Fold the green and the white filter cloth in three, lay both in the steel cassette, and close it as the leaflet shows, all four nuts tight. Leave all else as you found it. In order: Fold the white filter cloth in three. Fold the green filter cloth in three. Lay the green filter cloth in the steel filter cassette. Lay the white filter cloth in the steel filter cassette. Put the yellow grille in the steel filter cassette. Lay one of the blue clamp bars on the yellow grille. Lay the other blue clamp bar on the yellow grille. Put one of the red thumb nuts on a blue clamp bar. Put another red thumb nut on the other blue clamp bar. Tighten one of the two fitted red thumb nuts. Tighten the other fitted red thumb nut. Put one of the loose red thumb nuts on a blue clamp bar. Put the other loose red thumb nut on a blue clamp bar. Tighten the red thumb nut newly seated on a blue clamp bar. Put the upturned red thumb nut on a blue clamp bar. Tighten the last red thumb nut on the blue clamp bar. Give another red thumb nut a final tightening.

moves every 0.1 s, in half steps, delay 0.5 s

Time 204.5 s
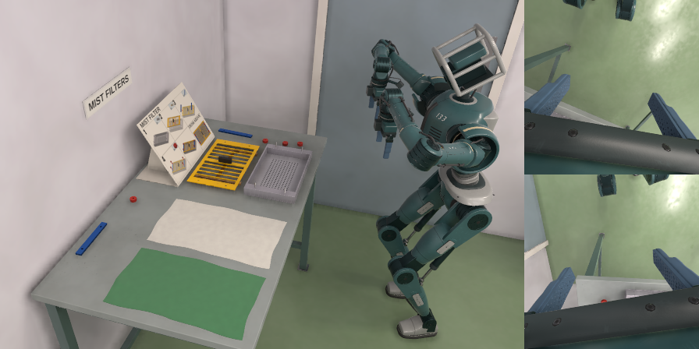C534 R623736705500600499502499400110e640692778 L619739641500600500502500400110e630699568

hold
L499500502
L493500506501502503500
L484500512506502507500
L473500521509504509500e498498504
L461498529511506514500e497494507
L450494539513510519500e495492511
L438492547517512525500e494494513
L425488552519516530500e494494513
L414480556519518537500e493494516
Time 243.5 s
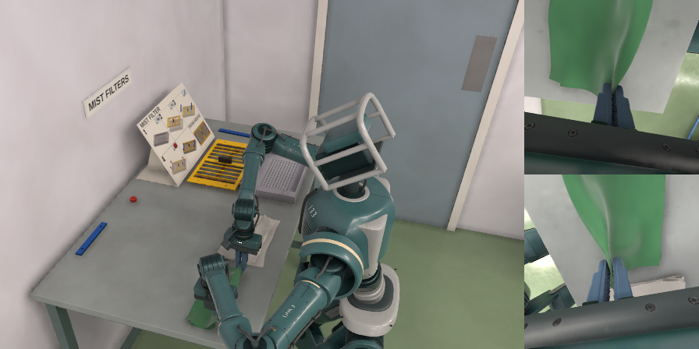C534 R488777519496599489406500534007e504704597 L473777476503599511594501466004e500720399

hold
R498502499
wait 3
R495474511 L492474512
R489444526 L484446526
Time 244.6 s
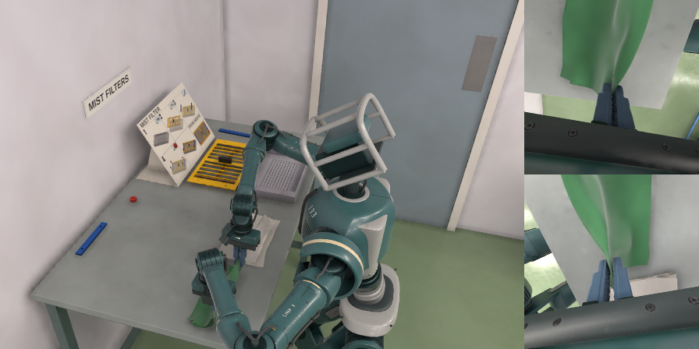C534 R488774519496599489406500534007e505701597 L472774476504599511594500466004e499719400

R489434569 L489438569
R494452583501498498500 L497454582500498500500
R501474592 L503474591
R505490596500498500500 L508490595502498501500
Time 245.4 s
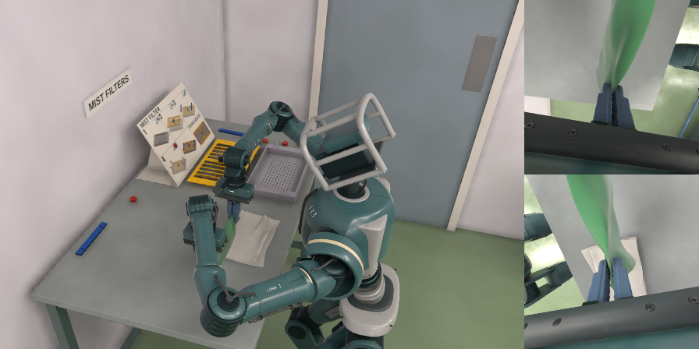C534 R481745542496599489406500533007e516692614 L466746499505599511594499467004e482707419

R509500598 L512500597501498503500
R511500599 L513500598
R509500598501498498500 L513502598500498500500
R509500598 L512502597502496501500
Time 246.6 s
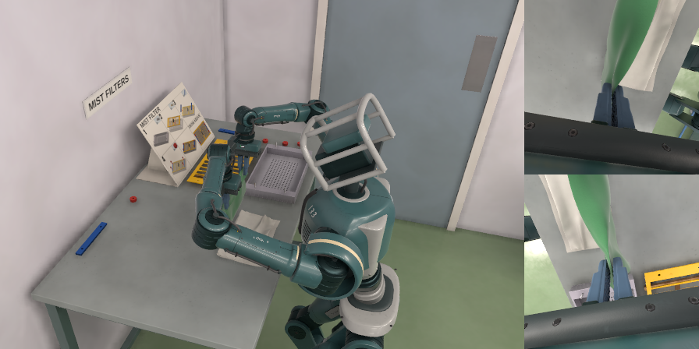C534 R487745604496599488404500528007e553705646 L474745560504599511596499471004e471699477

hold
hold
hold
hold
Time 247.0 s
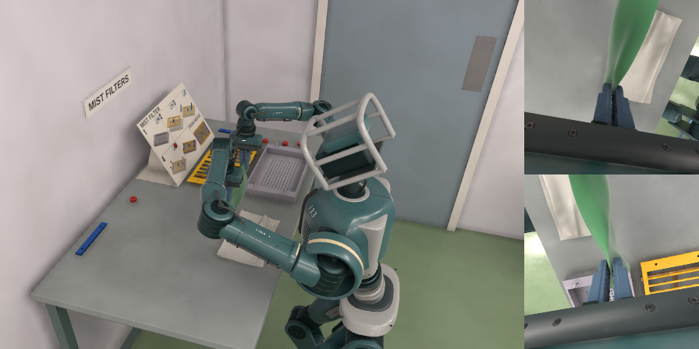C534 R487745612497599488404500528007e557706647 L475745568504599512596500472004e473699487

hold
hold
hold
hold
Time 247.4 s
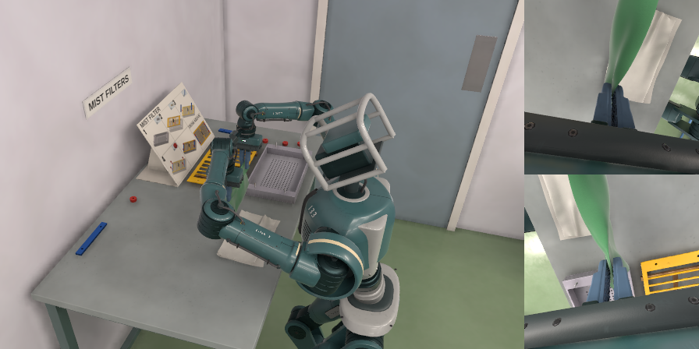C534 R487745612497599488404500528007e557706647 L475745568504599512596500472004e473699487

hold
hold
B500499500
B500496500
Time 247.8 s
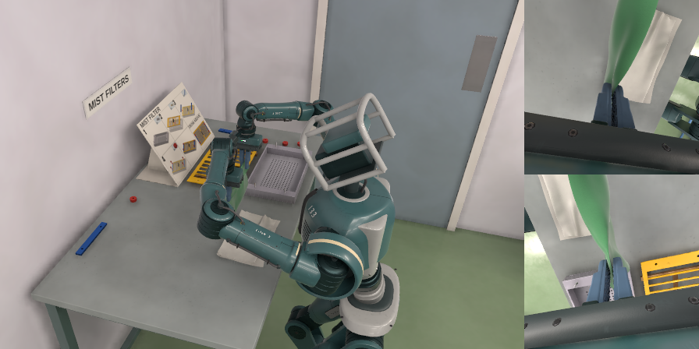C534 R487745612497599488404500528007e557706647 L475745568504599512596500472004e473699486

B500492500
B501487500
B501484500
R499500502 B501480500
B500477500
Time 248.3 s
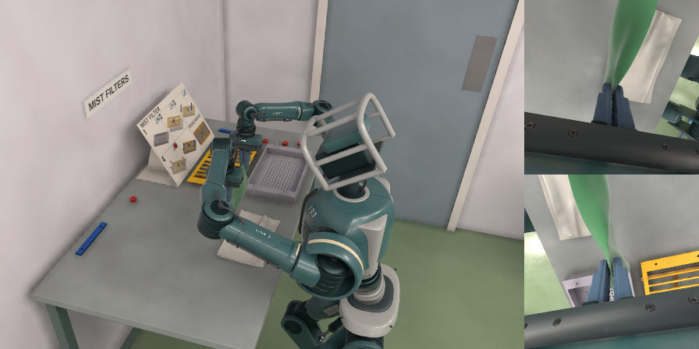C534 R487745612497599488404500528007e557706647 L475745568504599512596500472004e473699487

B501474500
B501472500
B501469500
B501466500
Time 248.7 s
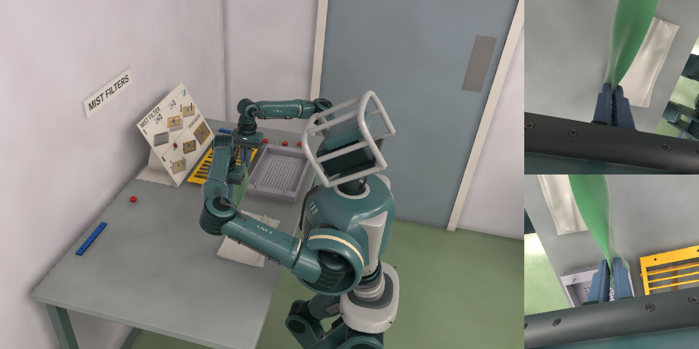C534 R489745616497599488404500528007e558706652 L476745572504599512596500472004e474699491

B501464500
B501462501
B501461501
B502461500
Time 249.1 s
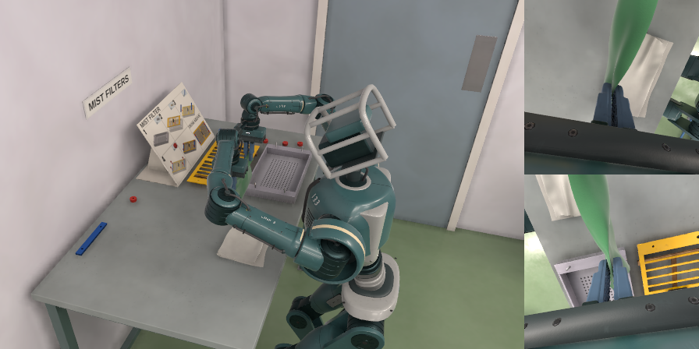C534 R491745627497599488404500528007e561706662 L479745583504599512596500472004e477699502

B502461500
B501460500
B501460500
B501460500
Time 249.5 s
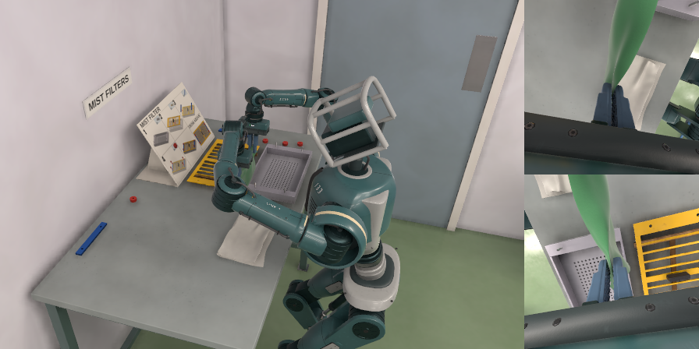C534 R495745641497599488404500528007e565706677 L482745597504599512596500472004e481699516

B501461500
B501463500
B501465500
B501467500
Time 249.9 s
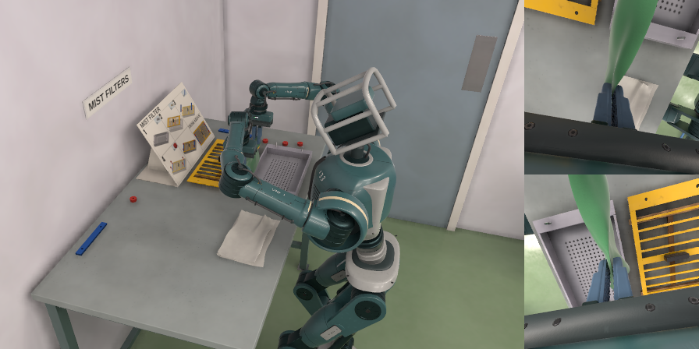C534 R498745657497599488404500528007e568706693 L486745613504599512596500472004e485699532

B501469501
B501472500
B501475500
B501478500
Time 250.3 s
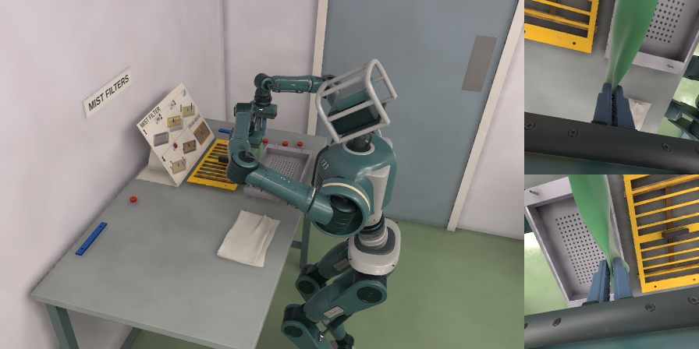C534 R503745673497599488404500528007e573706709 L490745629504599512596500472004e489699548

B501481500
B501485500
B500489500
B500492500
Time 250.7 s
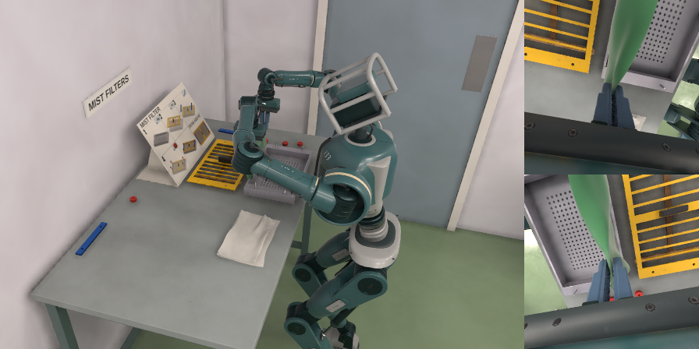C534 R506745686497599488404500527007e576706722 L494745642504599512596500472004e492699561

hold
hold
hold
hold
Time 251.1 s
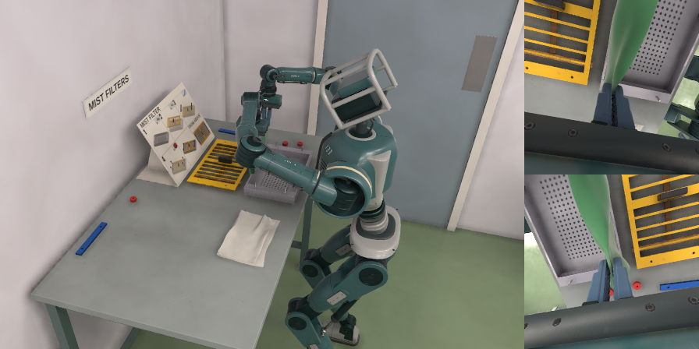C534 R508745694497599488404500528007e578706730 L495745650504599512596500472004e494699569

hold
hold
hold
hold
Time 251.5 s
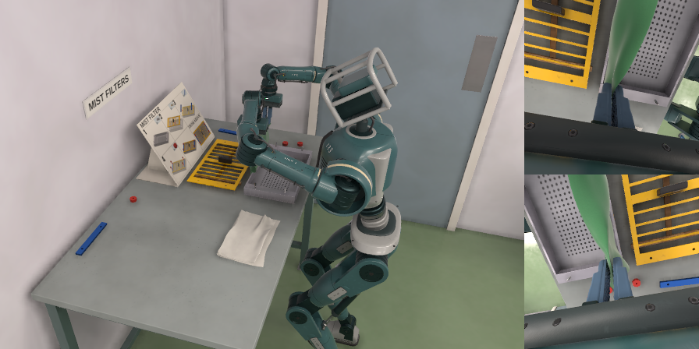C534 R508745696497599488404500528007e578706732 L496745652504599512596500472004e494699571

hold
hold
hold
R502524510 L500524509
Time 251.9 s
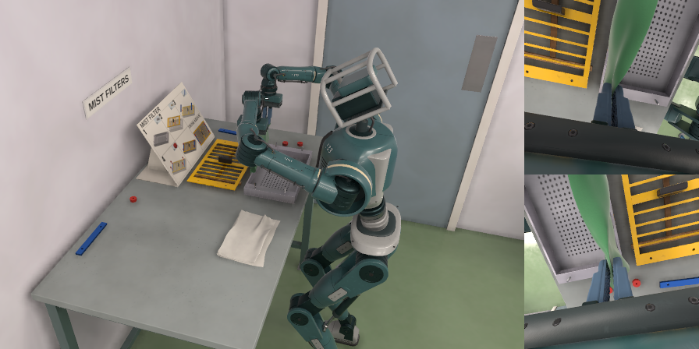C534 R508745696497599488404500528007e578706731 L496745652504599512596500472004e494699570

R503550517 L500548515
R502570514500502500500 L500568515
R504570506 L501568507
R519560497 L519560497
R535548491 L535548489
R545540487 L546540485
R549540484 L549540484
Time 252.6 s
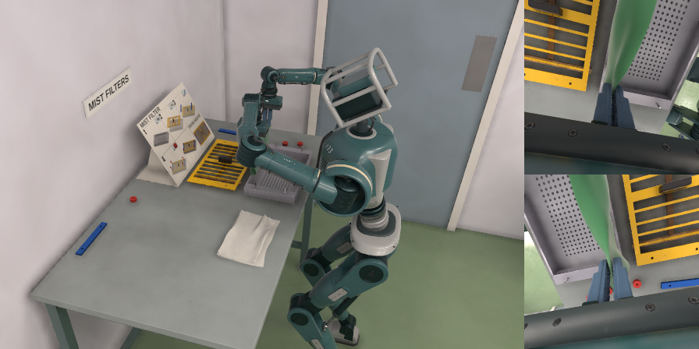C534 R509750697497599488404500528007e579708732 L496750653504599512596500472004e494701572

R549538484 L549538484
R549538484 L550538487
R548538486 L550538487
R548540486 L550538485
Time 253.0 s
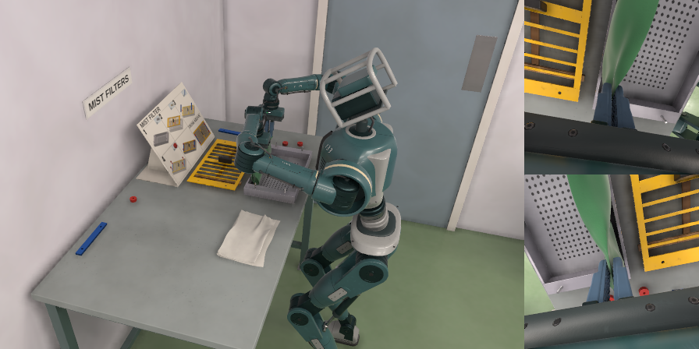C534 R512763697497599489404500528007e584713734 L500763654503599512596500472004e493707572

R550540487 L549538484
R549538484 L549538484
R545538487 L545538487
R540538489 L540538489
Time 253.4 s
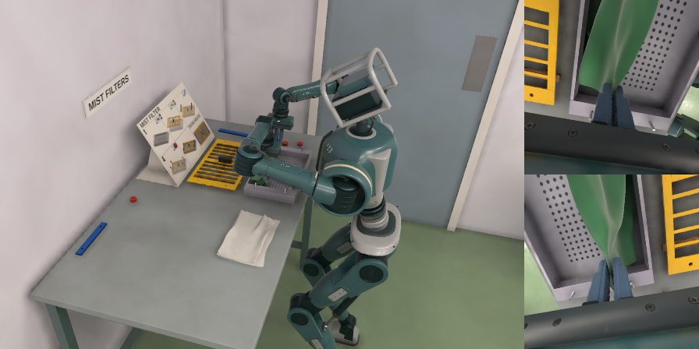C534 R523771694496599489404500528007e592717735 L510771650503599512596500472004e492709571

R529538493 L530538491
R518536495500500500505 L518536495500500500510
R508524497 L508522497500500500508
R505508498500500500510 L505508498500500500516
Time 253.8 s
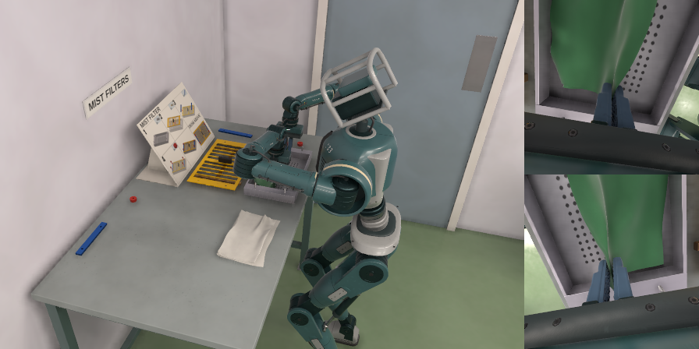C534 R533779691496599488404500528007e600720735 L520779647504599512596500472004e492712571

R510500498 L508500497
R515496496500500500507 L515498496500500500512
R520494494 L519494496
R523490493 L523490493
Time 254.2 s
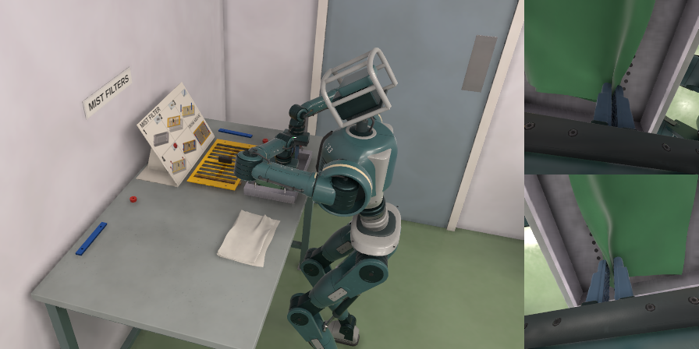C534 R539787689496599488404500528012e605722735 L527787645503599512596500472006e492716573

R523482493 L522480494
R518472495500500500508 L518470495500500500508e505476504
R510458498 L510458498
R504446500501500498508 L504446500500500500508
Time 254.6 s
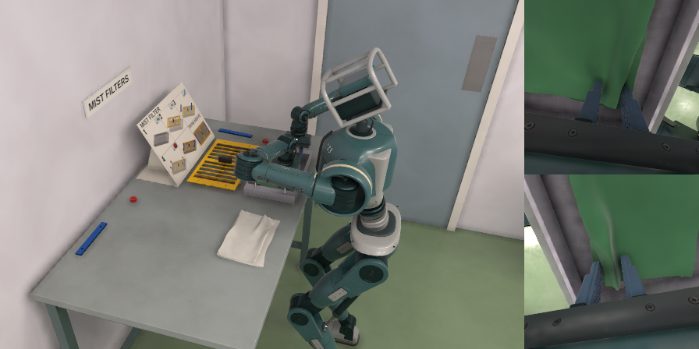C534 R541788689496599488404500528028e607722735 L529788645504599512596500472028e492716574

R501434498 L500434500
R499432497 L500432500
R500454500 L500454500
hold
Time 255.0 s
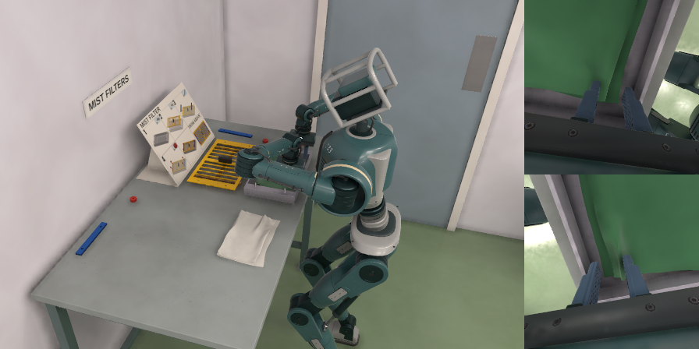C534 R546784687496599488404499528036e612722734 L533784644503599512596500472036e493713574

R500500500
hold
R498500495 L498500495
R490500469 L489500467
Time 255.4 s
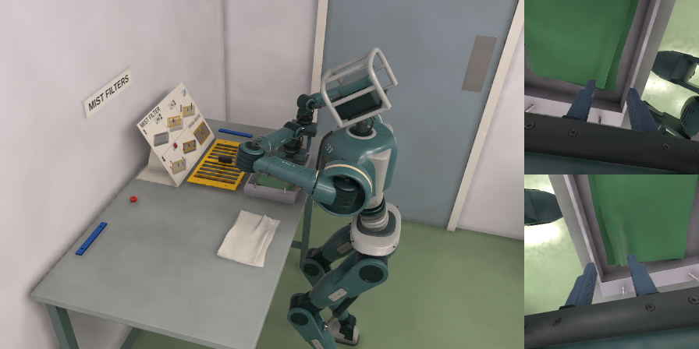C534 R546771687497599489404500528044e612721734 L533771643503599512596500472044e493706573

R477500437e431476509 L478500436
R467500411e392464507 L468500409
R463498401e370460497 L465500397
R465500397e362464485 L465500392498502499500
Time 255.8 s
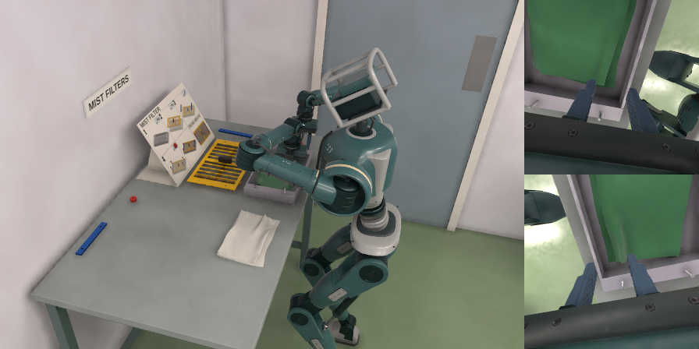C534 R546769687497599489404500528044e611721734 L533769643503599512596500472044e493705573

R464500394499500502500e359466468 L463500392
R464500394e363468454 L463500392
R462500393 L465500392
R462498393 L465500391
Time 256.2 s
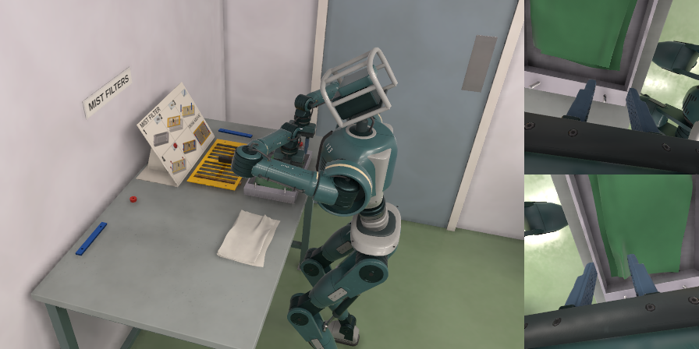C534 R542769676497599489404500528044e598716735 L529769632503599512596500472044e490705561

R464498394 L465500392
R464498394499502502500 L465500392
R462500393e410484403 L465500392e578518377
R463500392e422486400 L463500392498502499500
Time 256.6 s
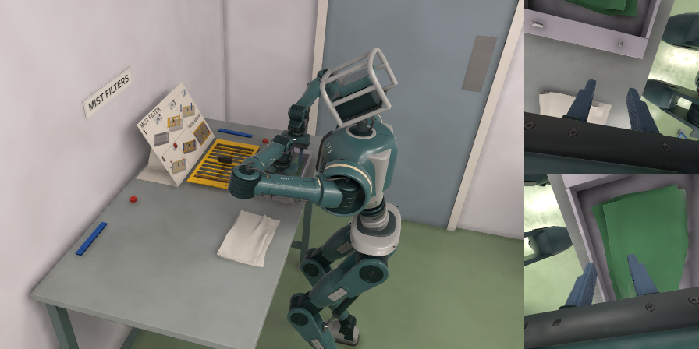C534 R535769654497599489404500528044e568709729 L522769609503599512596500471044e490706534

R462500393e433492398 L462500393
R462500393e443498396 L464500394
R462500393 L464500394500500500500
R463502392 L463502392
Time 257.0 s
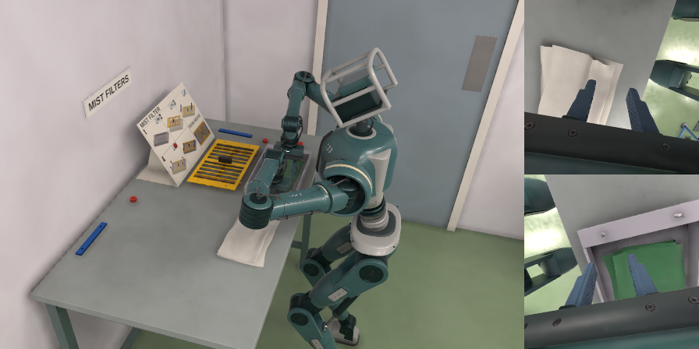C534 R528769632497599489404500529044e543705712 L514769587503599512596500471044e501711506

R465508401 L466510400
R475532434 L475532432
R487550470 L488550468
R493540495 L497540492
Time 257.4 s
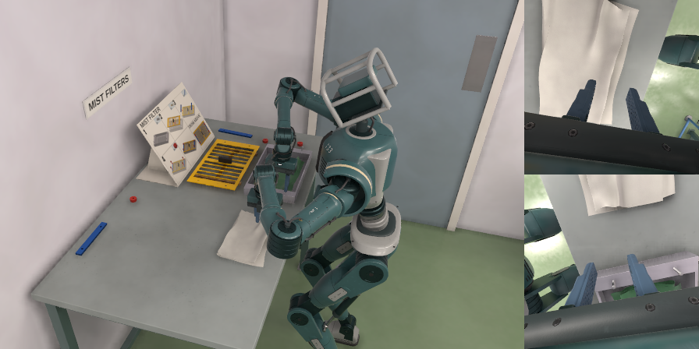C534 R520769609497599489404500529044e528703690 L506769564503599512596500470044e521716484

hold
R499502502500502500500
hold
hold
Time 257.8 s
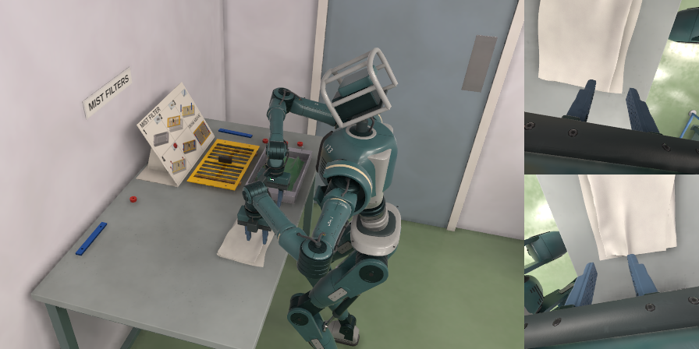C534 R514772589497599489404500529044e521706670 L499772544503599512596500470044e538721475

hold
hold
R500498500
hold
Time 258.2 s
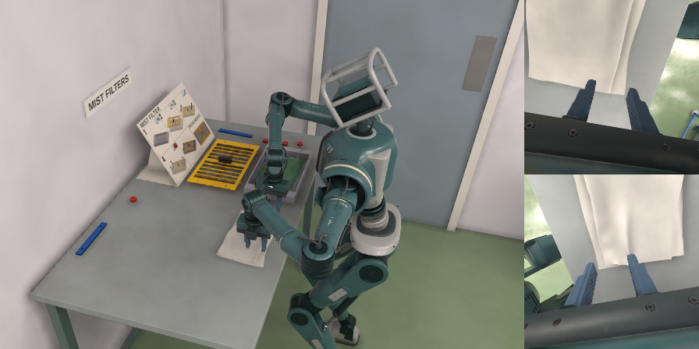C534 R513777588496599489404500529044e521708669 L499777543503599511596500470044e539722474

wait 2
R500524500500502504500 L496520500501502503500
R501550498501504507500 L494540499501506507500
R503558497501504507500 L496546498502506505500
R502550496502504505500 L498542499502502505500
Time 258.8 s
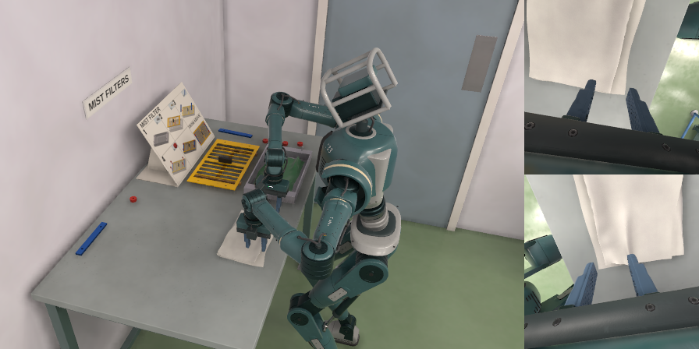C534 R513777588497599489405500530044e521708669 L499777543503599511596500470044e539722474

R501542498 L498540499
R500538500 L500536500
R500524500 L500522500
R499510502500500500492 L500508500500500500492
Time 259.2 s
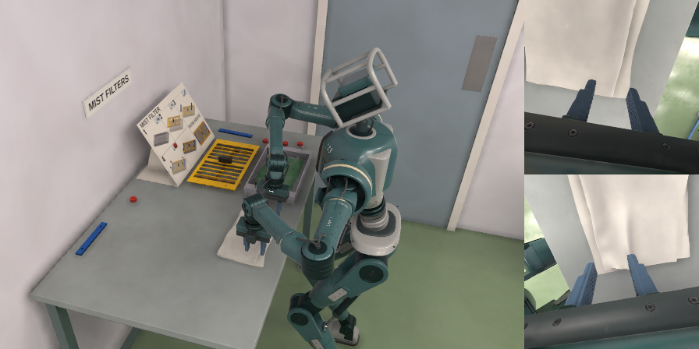C534 R513783588493599490405497532044e520710668 L498782543501599512595503468044e540722474

hold
R497510503502500501490 L497504501501502498490
R494510504 L497504503500500500492
R494510504501500503490 L497504503500500500490
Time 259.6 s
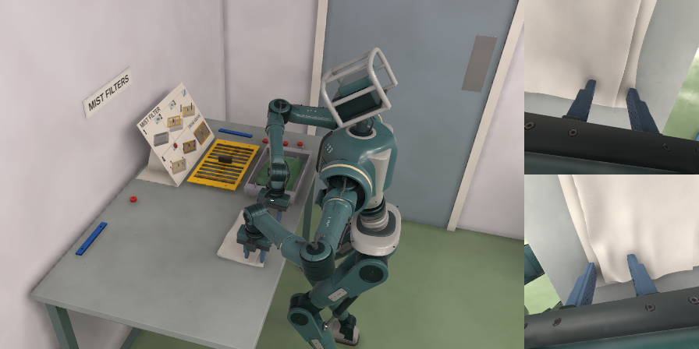C534 R513791588492599490406495533044e520714666 L498790543499599513595505468044e540723474

R494510504 L499504502501500498492
R497510503500500500490 L498504499501500498490
R497510503 L498506499
R497510503501500498493 L498506499501500498493
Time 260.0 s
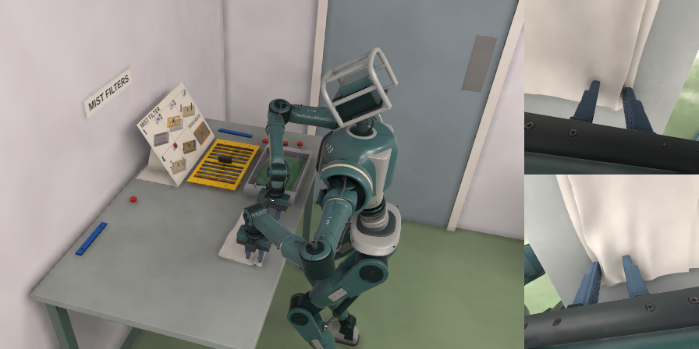C534 R514791588492599490406496533031e520715666 L498790543499599513594505467029e539723474

L498506499
R497510503 L498506499
L496506500
R494510504
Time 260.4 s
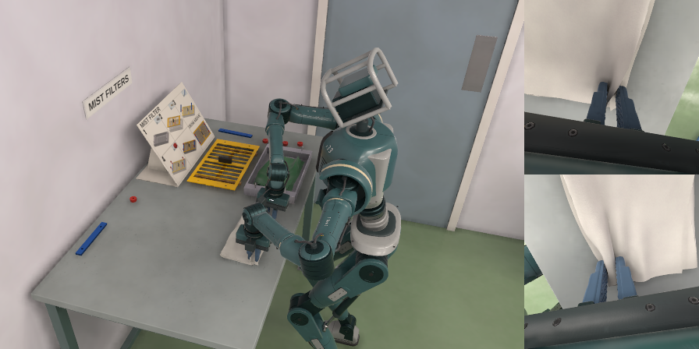C534 R513791588491599490406495533014e520714666 L497790544499599513594506467014e539723475

R494510504500500500505 L496506500
R494510504500500500490 L496506500
R494510504 L496506500
hold
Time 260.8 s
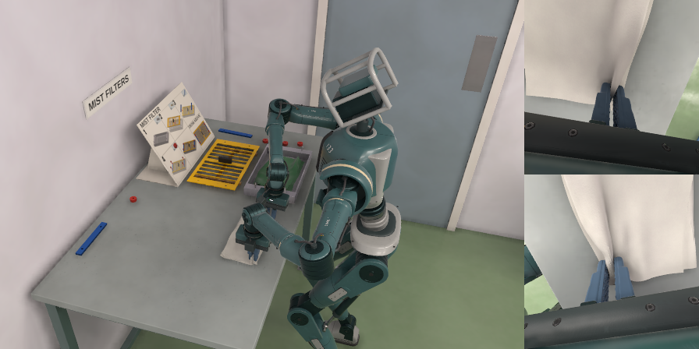C534 R512791588491599490406495533010e520715666 L497790544499599513594505467006e539723475

hold
hold
R494510504502500501510
R494510504502500501512
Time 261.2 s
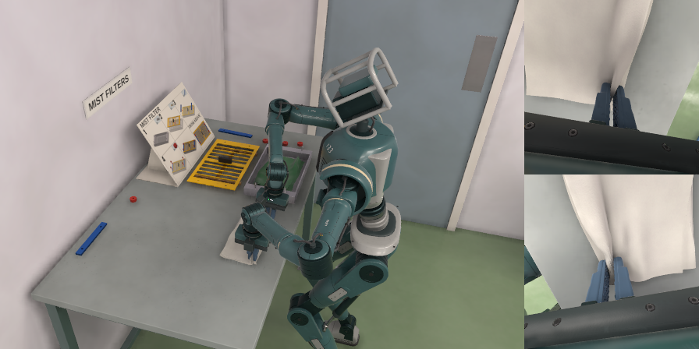C534 R512791588491599490406495532009e520715666 L496789544499599513594505467006e538723475

R494510504
R496510505501500498494
R494510504 L498506499
R494510504500500500491
R499510502
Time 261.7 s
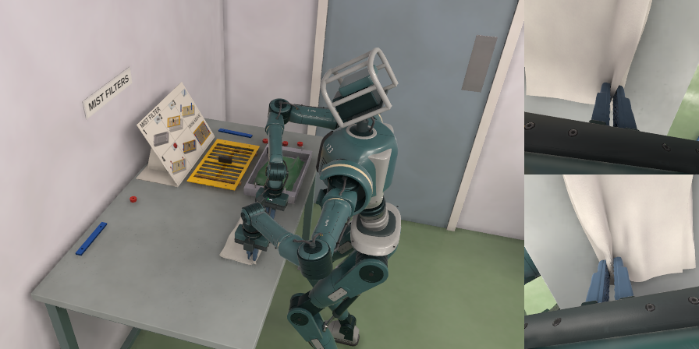C534 R511791588491599490406495532015e520715666 L496789544499599513594505467006e538723475

R502510501501500498497
hold
R504510500
hold
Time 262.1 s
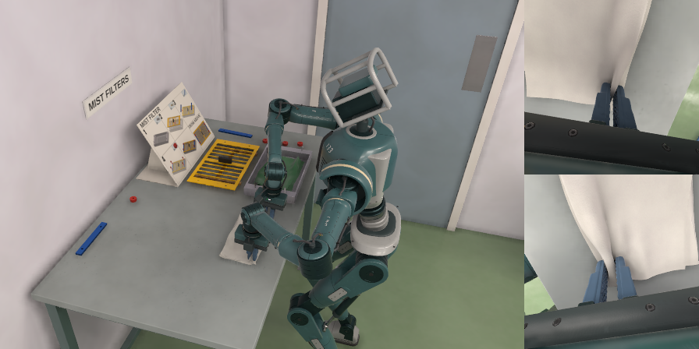C534 R510791589491599490406495533011e520715667 L496789544499599513594505467006e538723475

R504510500500500500495
R504510500500500500495
R501510503501500498500
R499510502
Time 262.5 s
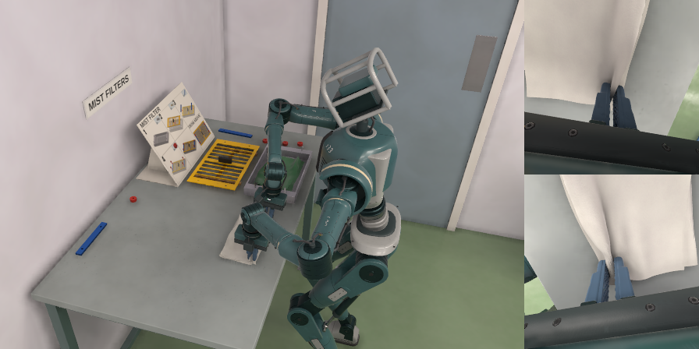C534 R510791589491599490406495533010e520715667 L496789544499599513594505467006e538723475

hold
hold
R500506500 L498504499499500497500
R500500500500500496500 L498502499498500495500
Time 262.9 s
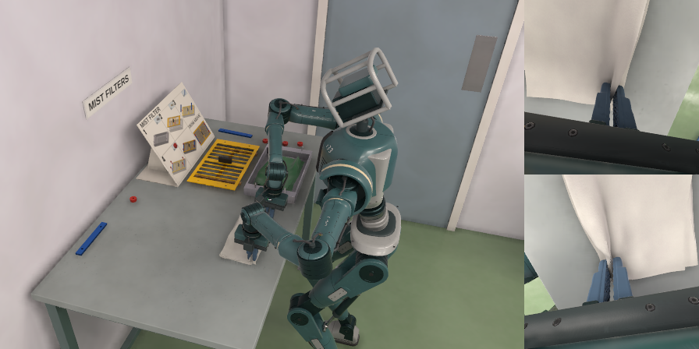C534 R511791588490599490406494533007e520714667 L496789544499599513594505467006e538723475

R499496502499498493500 L497500501498500495500
R499492502499498493500 L500498500498498495500
R499486502498500495500 L500492500498498495500
R496476500 L495482502499500497495
R489458504499500497500 L488462503
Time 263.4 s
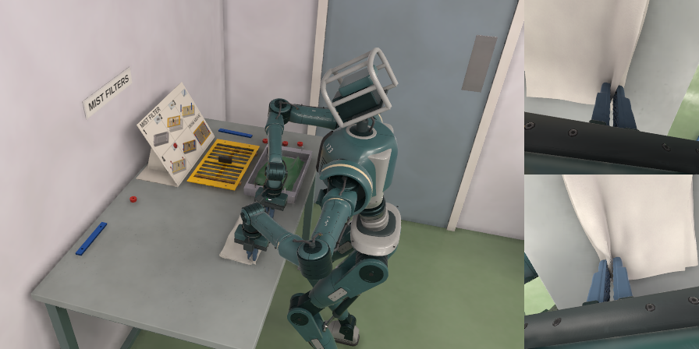C534 R511791588491599490406495533007e520715666 L496789544500599513594505467006e537723475

R484442506 L482444505
R482438505 L482438507
R484444506 L484444506498500499500
R491466505 L490466502
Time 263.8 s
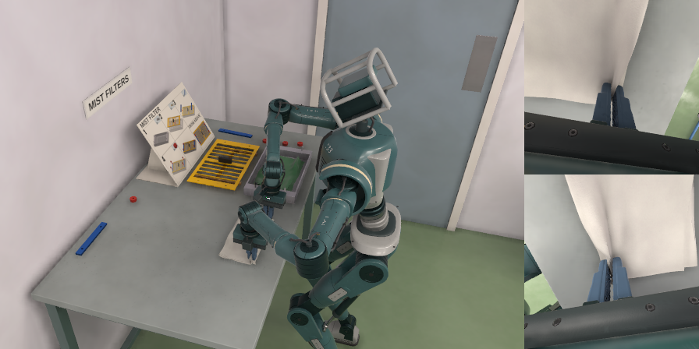C534 R511789589495599489405499532006e520715668 L496789544503599512595501468005e535723476

hold
R500500500
hold
hold
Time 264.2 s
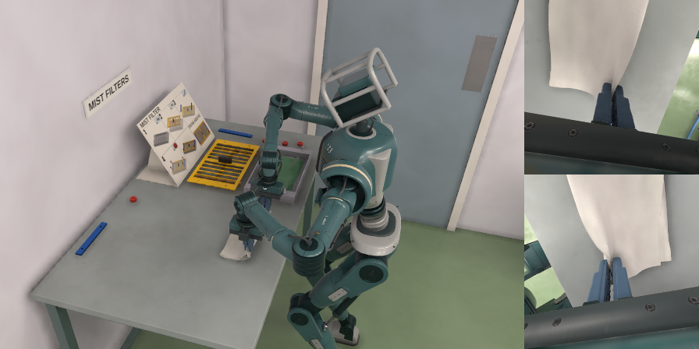C534 R508778590496599488405500532006e521710670 L493778545503599512595501468004e533721477

hold
hold
L499502497
hold
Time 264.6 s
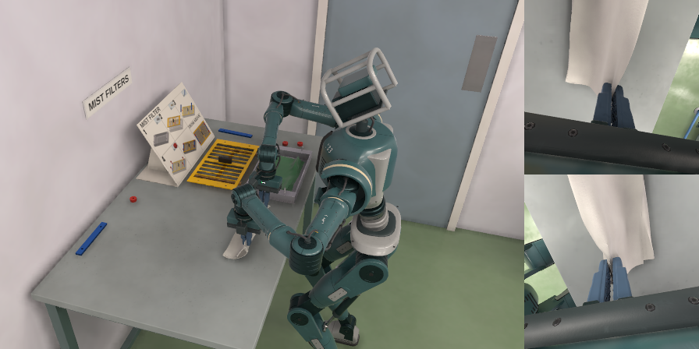C534 R507774590496599488405500532006e521708670 L491774546504599511595500468004e532721477

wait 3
R494474515 L494474515
R487444529 L487444529e467478520
R483422543 L481422542e452468529
R483416547 L479416548e449466532
R484416552 L481418553e445464539
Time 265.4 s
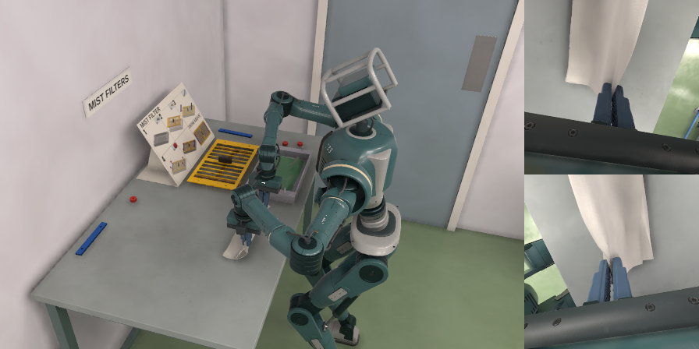C534 R507774590496599488405500532006e521708670 L491774545504599511595500468004e532721477

R486422562 L484424561e444458547
R493438576 L491438575
R498454589e536484571 L498454589
R505474598e542492578 L505474596500498500500
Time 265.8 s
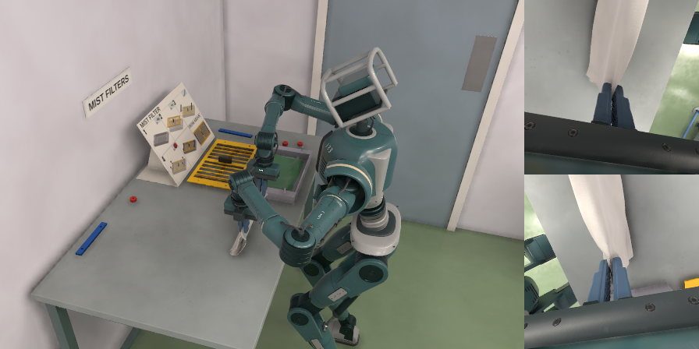C534 R504762596496599488405500532006e523704675 L489762552504599511595500468004e526717481

R510490601501498498500e547504582 L508490600
R512498602 L512498602
R512500602 L512502602
R512500602 L512502602502498501500
